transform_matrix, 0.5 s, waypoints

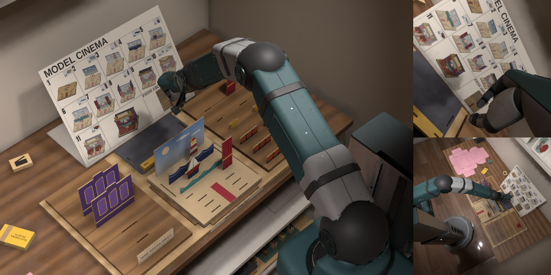R -96 -708 159, -26 -8 -96, 10 -99 6, 6, tips 15 32 124, 15 62 125, 6 43 74. Base. Camera 665 335 1380, -44 -53 -73, -77 64 0
matrix: 0.960 0.102 -0.261 -0.096 0.083 -0.993 -0.083 -0.708 -0.267 0.058 -0.962 0.159; gripper: 0.006; thumb: 0.015 0.032 0.124; index: 0.015 0.062 0.125; middle: 0.006 0.043 0.074
base: 0.000 0.000 0.000

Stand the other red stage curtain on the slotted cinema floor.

matrix: 0.960 0.101 -0.261 -0.091 0.080 -0.993 -0.089 -0.739 -0.268 0.065 -0.961 0.157; gripper: 0.007; thumb: 0.015 0.031 0.124; middle: 0.006 0.043 0.073
base: 0.001 0.000 -0.002
